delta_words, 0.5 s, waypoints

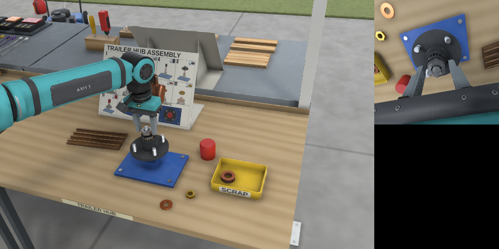R -174 697 945, 1 100 0, -92 1 38, 47. Base. Camera 863, -3 59 81, 100 6 0

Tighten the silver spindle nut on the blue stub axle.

R down 1 ccw 72 B500500500
